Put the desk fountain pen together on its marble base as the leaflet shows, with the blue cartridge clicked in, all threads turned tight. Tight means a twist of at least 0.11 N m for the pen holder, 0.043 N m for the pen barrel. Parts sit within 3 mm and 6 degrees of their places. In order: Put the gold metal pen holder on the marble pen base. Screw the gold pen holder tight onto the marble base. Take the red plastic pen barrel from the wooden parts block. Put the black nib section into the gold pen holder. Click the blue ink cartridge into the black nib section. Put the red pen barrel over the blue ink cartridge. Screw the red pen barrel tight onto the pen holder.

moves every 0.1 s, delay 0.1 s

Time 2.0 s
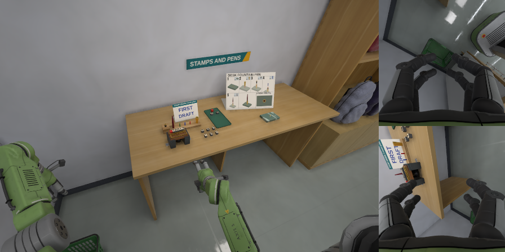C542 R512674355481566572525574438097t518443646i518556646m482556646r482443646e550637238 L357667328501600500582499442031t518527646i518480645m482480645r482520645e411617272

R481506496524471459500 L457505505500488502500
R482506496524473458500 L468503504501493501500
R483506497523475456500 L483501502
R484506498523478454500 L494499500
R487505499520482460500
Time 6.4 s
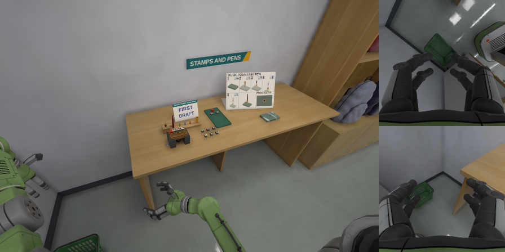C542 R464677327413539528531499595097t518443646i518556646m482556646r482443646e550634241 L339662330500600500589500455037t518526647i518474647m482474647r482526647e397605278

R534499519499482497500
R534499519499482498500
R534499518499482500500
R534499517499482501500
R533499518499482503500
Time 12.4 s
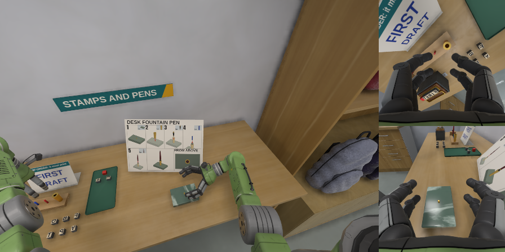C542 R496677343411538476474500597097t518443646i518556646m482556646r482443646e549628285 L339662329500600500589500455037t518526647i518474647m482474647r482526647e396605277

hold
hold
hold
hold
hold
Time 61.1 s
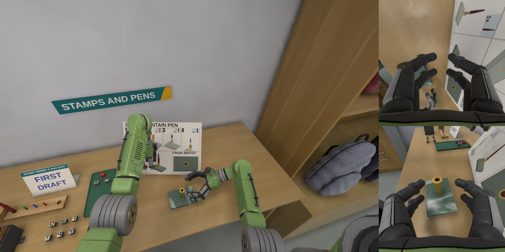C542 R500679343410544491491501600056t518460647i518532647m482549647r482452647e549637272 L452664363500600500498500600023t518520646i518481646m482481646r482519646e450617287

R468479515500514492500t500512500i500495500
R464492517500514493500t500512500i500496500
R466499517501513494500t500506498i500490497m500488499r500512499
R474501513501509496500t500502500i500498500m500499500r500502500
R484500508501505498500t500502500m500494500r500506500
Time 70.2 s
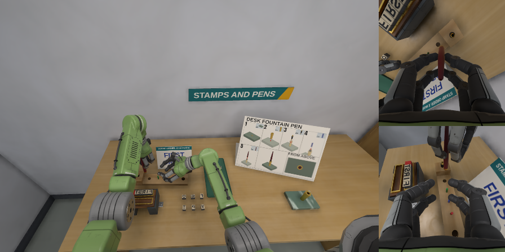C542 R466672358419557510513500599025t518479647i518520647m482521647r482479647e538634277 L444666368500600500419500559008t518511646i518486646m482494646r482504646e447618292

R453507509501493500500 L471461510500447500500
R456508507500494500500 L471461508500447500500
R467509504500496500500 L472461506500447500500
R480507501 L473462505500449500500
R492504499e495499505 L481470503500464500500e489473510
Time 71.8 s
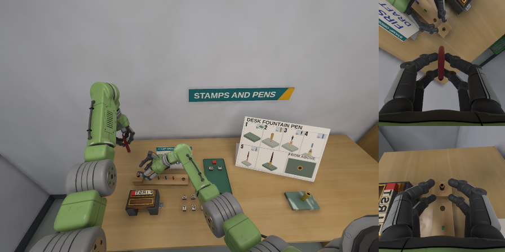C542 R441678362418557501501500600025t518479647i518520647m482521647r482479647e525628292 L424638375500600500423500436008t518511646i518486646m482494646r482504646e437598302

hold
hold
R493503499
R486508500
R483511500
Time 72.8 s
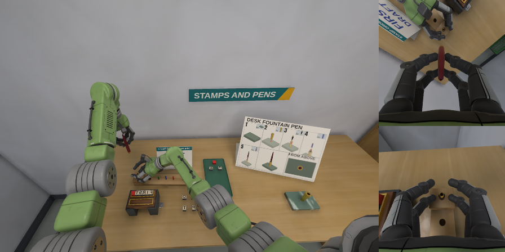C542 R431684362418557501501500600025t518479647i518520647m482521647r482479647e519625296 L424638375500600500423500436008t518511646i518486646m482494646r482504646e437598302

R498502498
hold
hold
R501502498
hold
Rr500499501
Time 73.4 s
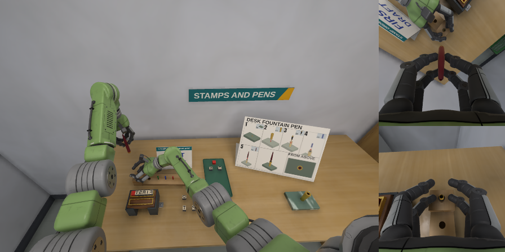C542 R430685363418557501501499600025t518479647i518520647m482521646r482480646e517624298 L424638375500600500423500436008t518511646i518486646m482494646r482504646e437598302

R502504497
R502505497
R502506497
Rr500498501
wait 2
R502503497t500505500i500494500m500495500r500504500
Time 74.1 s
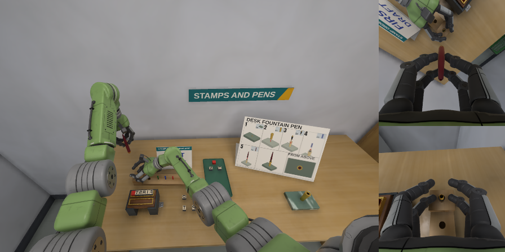C542 R430685363418557501501499600025t518479647i518520647m482521647r482480646e517624299 L423638375500600500423500436008t518511646i518486646m482494646r482504646e436598303

R502500497500502499500
R501500498t500505500r500505500
R501500498500503500500t500505500i500494500m500494500r500505500
Rt500505500i500494500m500494500r500505500
R502500497500502500500t500505500i500494500m500494500r500505500
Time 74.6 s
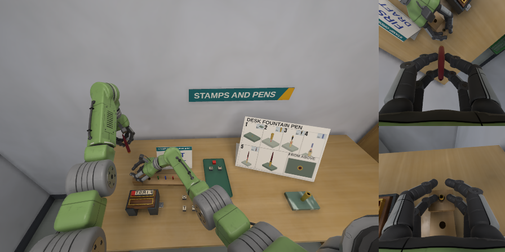C542 R430684363418557504505499600012t518486647i518513647m482517647r482484647e518625296 L424638375500600500423500436008t518511646i518486646m482494646r482504646e437598302

R501500497500503500500t500505500i500494500m500493499r500501500
Rt500505500i500494500m500493499r500499500
R501500498499502500500t500505500m500498499
R501500498499503500500t500501500i500498499m500497499r500503499
R501500498500503500500t500504498i500492496m500491496r500510497
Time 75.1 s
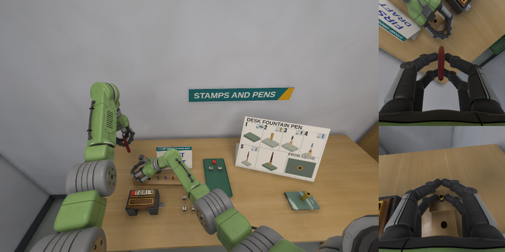C542 R430684363418557507509500600000t518493647i518507648m482513647r482484647e519627294 L424638375500600500423500436008t518511646i518486646m482494646r482504646e437598302

R502500498500502500500t500509494i500484491m500482492r500518492
R502500498500502500500t500515491i500477486m500474487r500525488
R501500499500503500500t500509495i500485492m500483492r500516493
Rt500501499i500497498m500494498r500505498
R502499499500502500500t500500499i500498499m500495499r500505499
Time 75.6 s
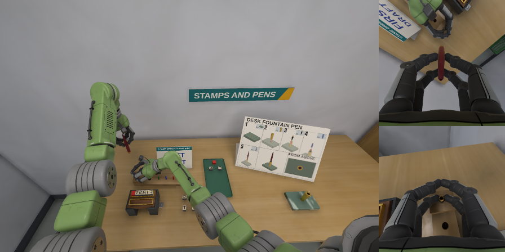C542 R430685363419557511513500599000t518493645i518504646m482511646r482487646e519628292 L424638375500600500423500436008t518511646i518486646m482494646r482504646e437598302

R502498499r500505499
R501495499t500501499i500498499m500495498
R501490499r500506498
R501482499
R501471499
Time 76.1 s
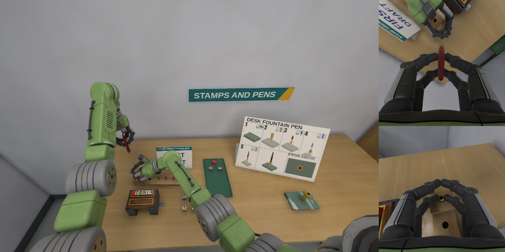C542 R430682363419557512514500599000t518492645i518505646m482512647r482486647e520629290 L424638375500600500423500436008t518511646i518486646m482494646r482504646e437598302

R503460499500501500500t500502500
R516457498499506500500i500497499
R531460498498510501500
R542466498498511501500
R547469499498510501500 L502498498
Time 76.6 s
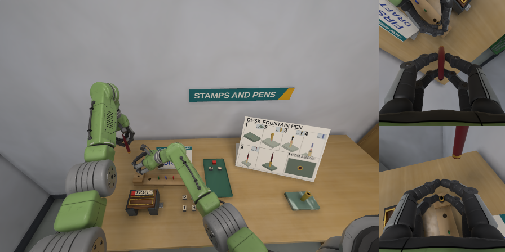C542 R439663363420557519524502597000t518492646i518505646m482512647r482486647e525629284 L424638375501600500423500436008t518511646i518486646m482494646r482504646e437598302

R549472499499509501500t500502499
R550474500499509500500
R550475500499509500500
R550475500499509500500
R550476499499509500500
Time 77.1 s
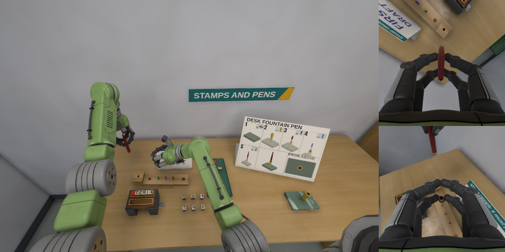C542 R464649363424557531540504591000t518492646i518505646m482512647r482486647e536630273 L424638375500600500423500436008t518511646i518486646m482494646r482504646e436598302

R551477499498509500500
R551478499498509500500
R552479500499510499500
R552480499499510499500
R552480499499510499500t500503499i500496498
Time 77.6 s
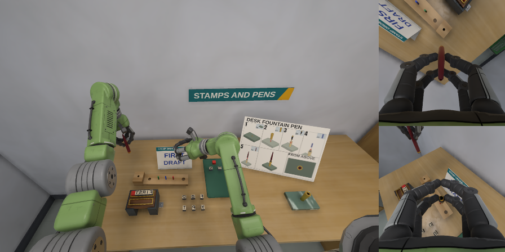C542 R490637364431558543556505583000t518492646i518505646m482512647r482486647e544628265 L424638375500600500423500436008t518511646i518486646m482494646r482504646e436598302

R552481498499511499500
R552482498499511499500
R553484498499512499500i500496499
R554485498499512499500e507499497
R554486497499512499500e507501499
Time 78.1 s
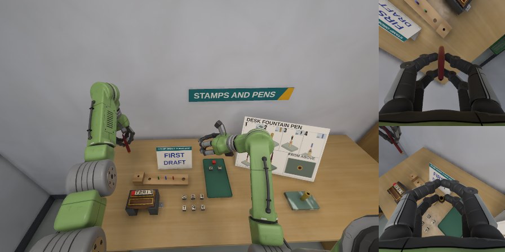C542 R518628364441560555571506570000t518492646i518505646m482512647r482486647e548625260 L423638375500600500423500436008t518511646i518486646m482494646r482504646e436598303

R554486497500513499500t500502499
R554488496500514499500i500497498e507499498
R554490495499514498500e507503501 Le500499501
R554492494499514498500e508501501
R555494494500515499500e507499499
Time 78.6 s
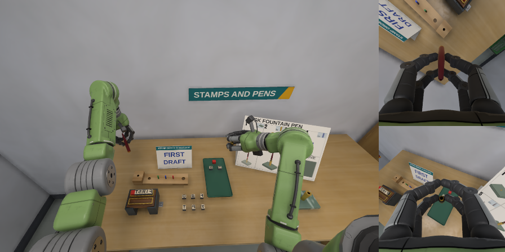C542 R546620362457561566586505551000t518492646i518505646m482512647r482486647e552624259 L423636375500600500423500436008t518511646i518486646m482494646r482504646e436597303

R555497493500515499500e506499497 L500499498500499500500
R554499491499516498500e506500497
R554502490499517498500e505503498 Le500499501
R553505489500517498500
R553508489500517498500
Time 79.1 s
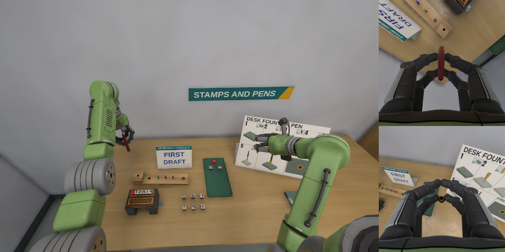C542 R575620359478562575597503525000t518492646i518505646m482512647r482486647e555624258 L423636375500600500424500435008t518511646i518486646m482494646r482504646e436597303

R552510487500517498500i500496499 L500499499
R551514486501518498500
R550517485501518498500
R548520484501518498500
R546523483500518498500
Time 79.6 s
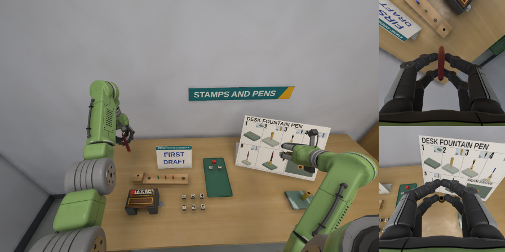C542 R603626352504562578600501495000t518492646i518505646m482512647r482486647e556627254 L423636375500600500424500435008t518511646i518486646m482494646r482504646e436597303

R544527482500519498500
R542530481501519498500
R540533481502519499500
R537535481502519499500
R533536482501520498500
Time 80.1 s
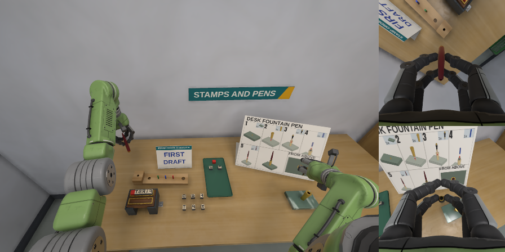C542 R626641343530560574593500463000t518492646i518505646m482512647r482486647e553632251 L423636375500600500424500435008t518511646i518486646m482494646r482504646e436597303

R529537483501520498500
R523536486502520499500
R517533488502519499500
R509525492502516499500
R503517496501511499500
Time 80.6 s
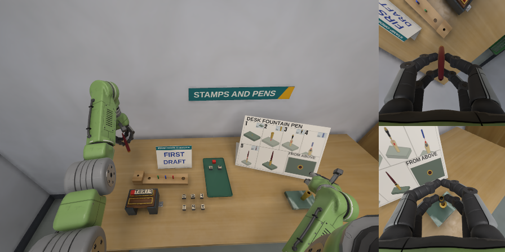C542 R639659336554558561575500434000t518492646i518505646m482512647r482486647e549638247 L423636375500600500424500435008t518511646i518486646m482494646r482504646e436597303

hold
R500502500500502500500
R500500499
hold
hold
hold
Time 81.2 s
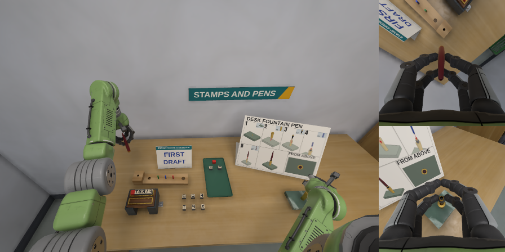C542 R640662335558558557570500428000t518492646i518505646m482512647r482486647e548639246 L423636375500600500424500435008t518511646i518486646m482494646r482504646e436597303

R499499499
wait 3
R501500502498500503500
R503502504496500506500
R503505503497500505500
R501511500
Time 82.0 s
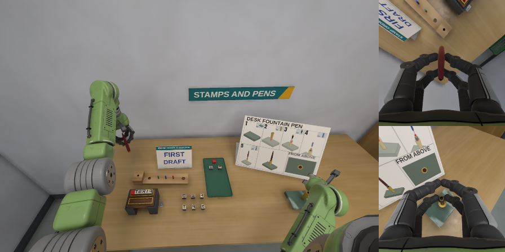C542 R640663337555562555570501428000t518492646i518505646m482512647r482486647e551638248 L423636376500600500424500435008t518511646i518486646m482494646r482504646e436597303

R499515499
R499515498
R499514498500500500500i500497498
R500513499
R500511499
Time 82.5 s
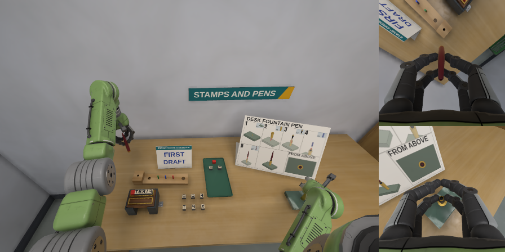C542 R640671336555563555570502428000t518492646i518505646m482512647r482486647e551639249 L423636375500600500424500435008t518511646i518486646m482494646r482504646e436597303

R500508499i500497499
R499506499
R499504499
hold
hold
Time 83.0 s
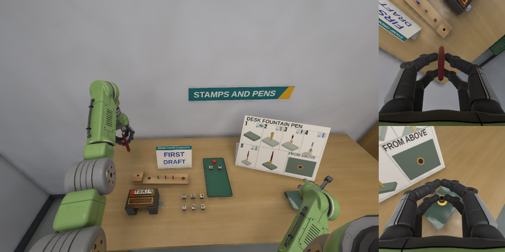C542 R640674337555563555570502428000t518492646i518505646m482512647r482486647e550640248 L423636375500600500424500435008t518511646i518486646m482494646r482504646e436597303

hold
R500500499500499500500t500498500i500501500m500498499r500502499
Rt500491501i500510501m500504500r500496500
R500500498500499500500t500487501i500515501m500509500r500493500
R499499498i500515501m500509500r500492500
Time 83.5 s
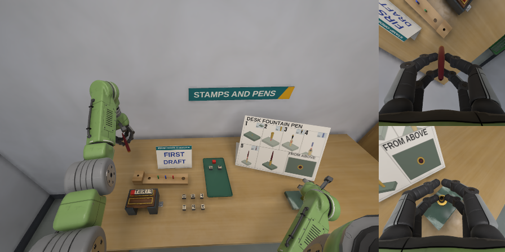C542 R640674337554563555570502429006t518487646i518509646m482514646r482485646e551640248 L423636375500600500424500435008t518511646i518486646m482494646r482504646e436597303

R498496497
R495492494r500497500
R491490492499498500500m500501500
R486488493493491499500
R479487497485483499500
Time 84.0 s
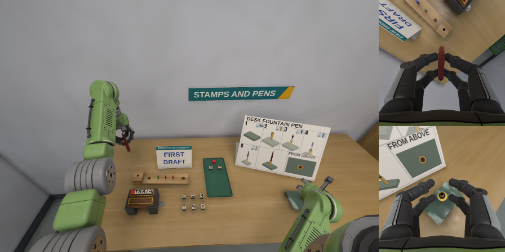C542 R637672334553564556572500431027t518479647i518522647m482522647r482478647e549639247 L423636375500600500424500435008t518511646i518486646m482494646r482504646e436597303

R469489508481477499500
R460493518481473499500
R454497523483473500500
R451499523486476502500
R450500522489478503500
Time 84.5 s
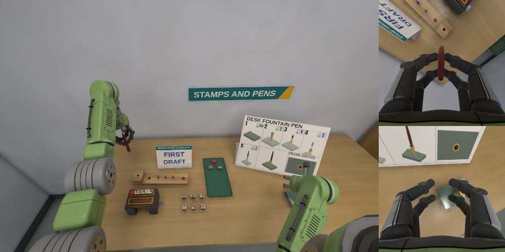C542 R618669341532580551594483469027t518479647i518522647m482522647r482478647e551635249 L423636375500600500424500435008t518511646i518486646m482494646r482504646e436597303

R449501520491478503500
R449501518492478504500
R449501517493479505500
R448502516494480506500
R448503514495481506500
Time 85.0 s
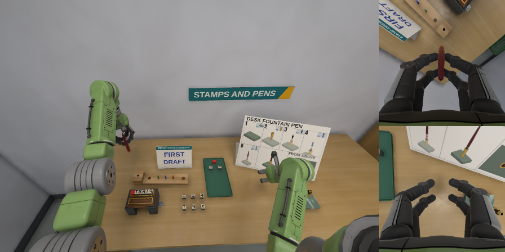C542 R591670351508589546599486508027t518479647i518522647m482522647r482478647e552632254 L423636375500600500424500435008t518511646i518486646m482494646r482504646e436597303

R447503512496481506500
R447503511497481507500
R446503509498481508500
R446503507499482508500
R447503505500482508500
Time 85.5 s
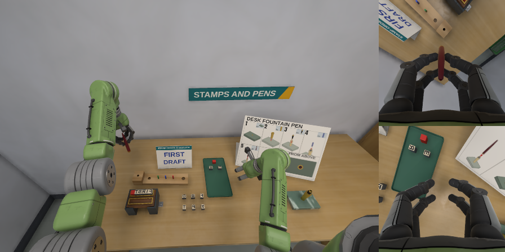C542 R563672357484591539591498541027t518479647i518522647m482522647r482478647e552630259 L423636375500600500424500435008t518511646i518486646m482494646r482504646e436597303

R447503504501482509500
R446504502502483509500
R446504502502484509500 Li500516494
R446504500503484510500
R446503500504484510500
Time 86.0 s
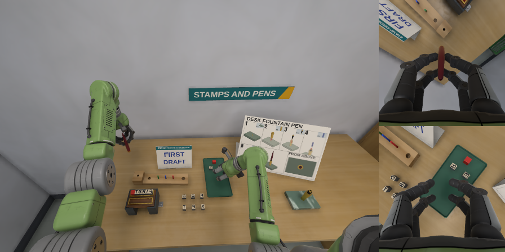C542 R535674359461586532574509567027t518479647i518522647m482522647r482478647e550630262 L423636375500600500424500435008t518511646i518486646m482494646r482504646e436597303

R446504499505484510500
R446504499505485510500
R446504499506486510500
R446504499507486510500
R446505500508486509500
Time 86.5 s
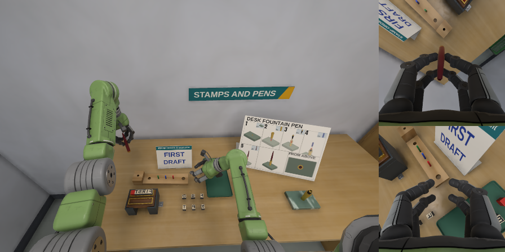C542 R506676358440575525551513585027t518479647i518522647m482522647r482478647e547632264 L423636375500600500424500435008t518511646i518486646m482494646r482504646e436597303

R447506501509487509500
R447507503510487510500
R451510504511487510500
R464509504510490508500
R478508503507493505500
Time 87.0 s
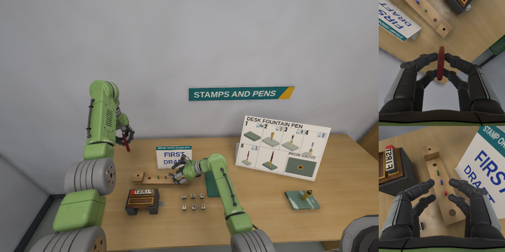C542 R479680360423561520528504596027t518479647i518522647m482522647r482478647e543635270 L424636375500600500424500435008t518511646i518486646m482494646r482504646e437597302

R490504501504497503500
hold
hold
R501499499
hold
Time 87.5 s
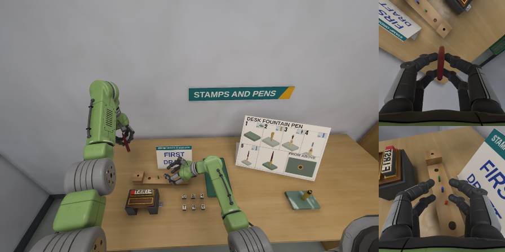C542 R475681360420557520524500597027t518479647i518522647m482522647r482478647e541637272 L424636375500600500424500435008t518511646i518486646m482494646r482504646e436597302

hold
R500500500
R501500500
hold
hold
hold
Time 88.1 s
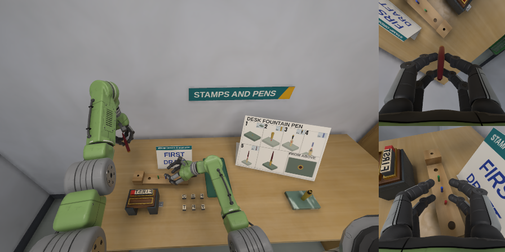C542 R475682361420557520524500597027t518479647i518522647m482522647r482478647e541637273 L424636375500600500424500435008t518511646i518486646m482494646r482504646e436597302

R495503500t500504500i500495500m500495500r500505500
R490507501t500505498i500492497m500494498r500506498
R487509502t500502500i500497500m500498500r500502500
R487508502t500502499i500496498m500497499r500503499
R488508502t500508498i500489497m500489497r500511497
R490506501t500501500i500498500m500499500r500501500
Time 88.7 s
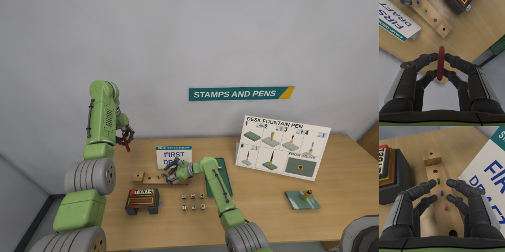C542 R470685362420557519524500597019t518482646i518517646m482518646r482482646e539637275 L424636375500600500424500435008t518511646i518486646m482494646r482504646e437597302

R493504500t500506498i500491497m500491497r500509497
R495503500t500496502i500506502m500505502r500495502
Ri500506502
hold
hold
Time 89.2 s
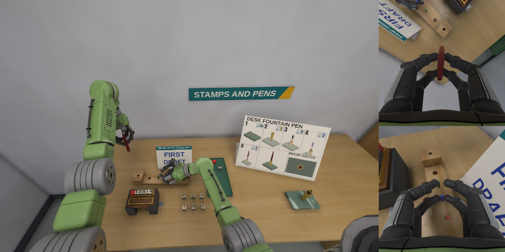C542 R467688362420557520524500597012t518485646i518513645m482514645r482486645e538637277 L424636375500600500424500435008t518511646i518486646m482494646r482504646e437597302

hold
hold
hold
R501498499
hold
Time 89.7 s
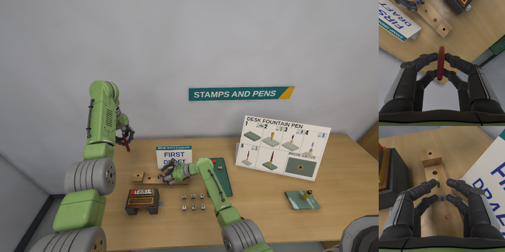C542 R467688363420557520524500597018t518483647i518517647m482516646r482484646e538637277 L424636375500600500424500435008t518511646i518486646m482494646r482504646e437597302

hold
hold
hold
hold
hold
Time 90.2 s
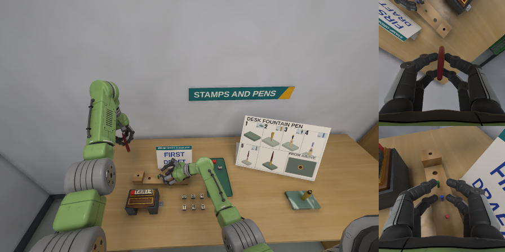C542 R467687363420557520524500597018t518483647i518517647m482516646r482484646e538637277 L424636375500600500424500435008t518511646i518486646m482494646r482504646e437597302

hold
hold
hold
hold
hold
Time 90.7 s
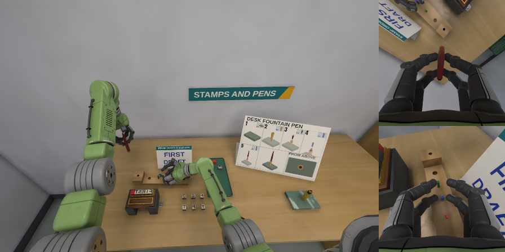C542 R467687363420557520524500597018t518483647i518517647m482516646r482484646e538637277 L424636375500600500424500435008t518511646i518486646m482494646r482504646e437597302

hold
hold
hold
hold
hold
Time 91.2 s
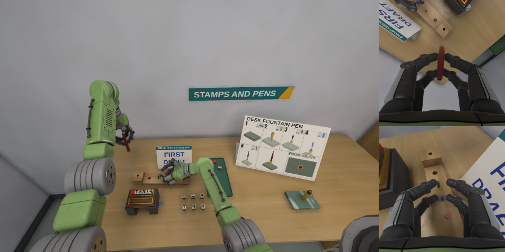C542 R467687363420557520524500597018t518483647i518517647m482516646r482484646e538637277 L424636375500600500424500435008t518511646i518486646m482494646r482504646e437597302

hold
Rt500504500i500497500m500498500r500502500 L509499499500502500500
R500499498500502500500t500505500i500495500m500496500r500504500 L519499500500504500500e509496501
Rt500505500i500495500 L529499502500506500500e514495502
R501500499500502500500t500505500i500495500m500496500r500504500 L533498502500506500500
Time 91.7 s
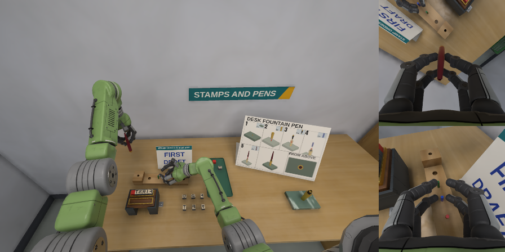C542 R467688362421557520525500597013t518486647i518515647m482515646r482485646e538637276 L427637376501600500422500437008t518511646i518486646m482494646r482504646e439597302

R501500499500503500500t500505500i500495500m500496500r500504500 L529500501500505500500
R501499499501503500500t500505500i500495500m500496500r500504500 L520499501500504500500
R500499499501502500500t500505500i500495500m500496500r500504500 L510499500
R500500499500502500500i500495500m500498500r500502500
R499499499500503500500t500503498i500495497m500495498r500505498
